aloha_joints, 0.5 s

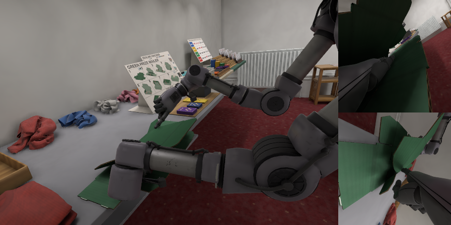R joints 26 -8 91 30 -69 -124, 685 -126 856, 90 -1 -43, -10 97 -22, 0, tips 31 82 89, 31 149 89, 5 40 64, -11 38 58, -27 36 55. L joints 33 4 61 64 -74 -77, 622 124 725, 18 -40 -90, -33 84 -44, 29, tips 53 -105 74, 30 -144 96, 5 -154 101, -20 -145 97, -44 -121 87. Torso joints 366. Base. Camera 318 580 1150, 36 -86 -36, -93 -35 -11
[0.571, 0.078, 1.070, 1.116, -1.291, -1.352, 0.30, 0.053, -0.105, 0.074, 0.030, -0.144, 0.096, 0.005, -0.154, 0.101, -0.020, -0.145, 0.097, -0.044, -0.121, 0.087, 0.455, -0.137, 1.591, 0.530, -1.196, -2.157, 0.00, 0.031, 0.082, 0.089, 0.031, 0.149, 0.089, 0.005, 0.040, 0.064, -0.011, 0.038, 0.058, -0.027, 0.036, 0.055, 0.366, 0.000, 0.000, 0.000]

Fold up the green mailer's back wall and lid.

[0.574, 0.056, 1.064, 1.034, -1.305, -1.324, 0.15, 0.056, -0.104, 0.074, 0.029, -0.136, 0.104, 0.005, -0.146, 0.110, -0.019, -0.139, 0.103, -0.045, -0.123, 0.083, 0.495, -0.141, 1.513, 0.530, -1.214, -2.254, 0.00, 0.031, 0.083, 0.089, 0.029, 0.131, 0.109, 0.005, 0.041, 0.064, -0.011, 0.038, 0.058, -0.027, 0.036, 0.055, 0.365, 0.000, 0.000, 0.000]
